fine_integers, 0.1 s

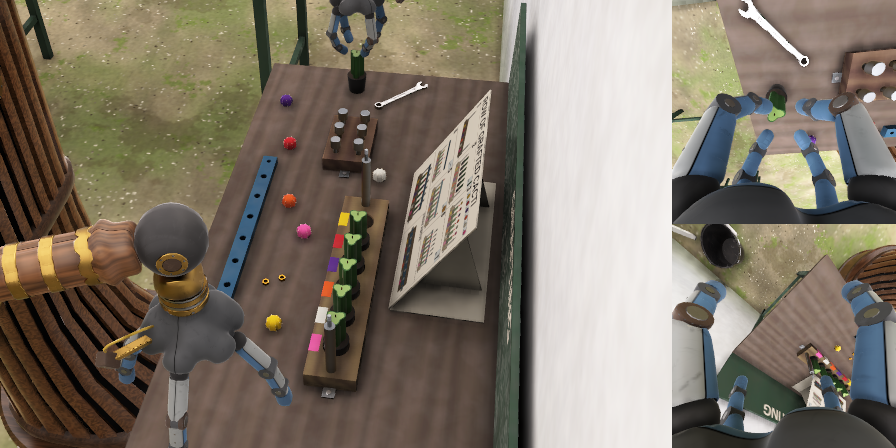R 557 -593 380, 0 0 -100, 0 100 0, 195, tips 0 -110 179, 109 0 179, 0 109 179, -109 0 179. L 582 603 155, 0 -1 -100, 64 -77 0, 54, tips 0 36 179, 36 0 179, 0 -37 179, -37 0 179. Base. Camera 858 -1196 1328, -13 69 -71, 99 17 -2
55731,-59281,38041,-7,-31405,-24,19540,0,-10957,17893,10936,2,17900,-1,10938,17899,-10937,2,17900,58210,60280,15457,29484,10684,-106,5386,0,3648,17895,3619,36,17860,33,-3698,17922,-3674,-24,17881,0,0,0

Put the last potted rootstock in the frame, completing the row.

55738,-59266,38089,-7,-31412,-15,19540,0,-10955,17894,10935,2,17900,-1,10935,17900,-10935,2,17900,57976,61952,14692,29533,10689,-23,5405,0,3638,17894,3630,38,17856,32,-3708,17918,-3687,-22,17877,2,-1,0
